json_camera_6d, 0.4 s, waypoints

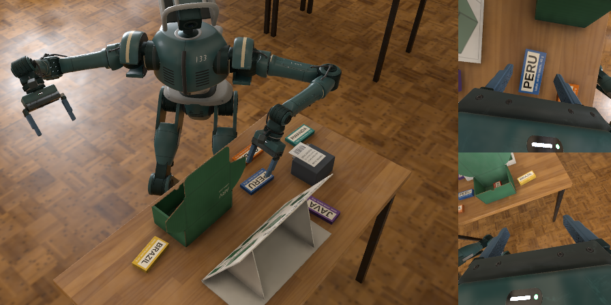R -567 -92 1602, 47 88 8, -75 45 -49, 110. L 105 50 1736, -33 85 42, -67 -52 52, 84. Base. Camera 1331, 0 -72 -70
{"right": {"position": [-0.567, -0.092, 1.602], "rotation": [0.463, -0.170, -0.870, -0.750, 0.448, -0.486], "gripper": 0.110}, "left": {"position": [0.105, 0.050, 1.736], "rotation": [-0.662, 0.112, -0.741, -0.674, -0.521, 0.523], "gripper": 0.084}, "base": [0.000, 0.000, 0.000]}

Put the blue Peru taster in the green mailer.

{"right": {"position": [-0.567, -0.092, 1.602], "rotation": [0.463, -0.170, -0.870, -0.750, 0.448, -0.487], "gripper": 0.110}, "left": {"position": [0.097, 0.100, 1.776], "rotation": [-0.654, 0.124, -0.747, -0.687, -0.511, 0.517], "gripper": 0.084}, "base": [0.000, 0.000, 0.000]}
